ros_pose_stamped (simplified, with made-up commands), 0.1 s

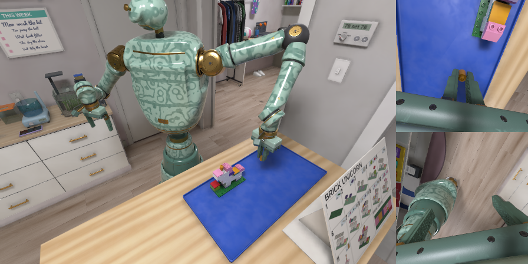R 241 -336 148, -3 0 -100, 0 -100 0, 110. L 207 495 124, 0 1 -100, -61 -80 -1, 14. Base. Camera 825 427 686, -76 -27 -60, -32 95 -3
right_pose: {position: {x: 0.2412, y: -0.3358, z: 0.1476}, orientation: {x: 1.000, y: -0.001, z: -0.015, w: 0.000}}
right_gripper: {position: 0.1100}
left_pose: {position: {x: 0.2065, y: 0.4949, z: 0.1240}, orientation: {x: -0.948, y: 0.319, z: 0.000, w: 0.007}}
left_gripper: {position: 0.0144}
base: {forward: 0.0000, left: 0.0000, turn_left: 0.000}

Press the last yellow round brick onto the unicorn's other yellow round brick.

right_pose: {position: {x: 0.2413, y: -0.3358, z: 0.1477}, orientation: {x: 1.000, y: -0.001, z: -0.015, w: 0.000}}
left_pose: {position: {x: 0.2361, y: 0.4555, z: 0.1435}, orientation: {x: -0.948, y: 0.319, z: -0.002, w: 0.005}}
left_gripper: {position: 0.0003}
base: {forward: 0.0001, left: -0.0001, turn_left: 0.000}
